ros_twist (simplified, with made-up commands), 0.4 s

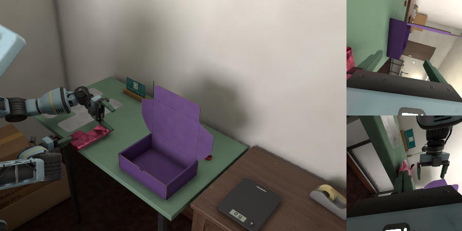R 490 195 14, 94 34 -5, 6 -3 100, 2. L 674 127 118, 33 -93 -18, 6 -17 98, 110. Base. Camera 279 -1079 1000, 42 71 -56, 87 -48 5

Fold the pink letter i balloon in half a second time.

right_twist: {linear: {x: 0.000, y: 0.000, z: 0.000}, angular: {x: 0.00, y: 0.00, z: 0.00}}
right_gripper: {position: 0.004}
left_twist: {linear: {x: -0.021, y: 0.057, z: -0.092}, angular: {x: 0.00, y: 0.00, z: 0.00}}
left_gripper: {position: 0.110}
cmd_vel: {linear: {x: 0.000, y: 0.000}, angular: {z: 0.000}}
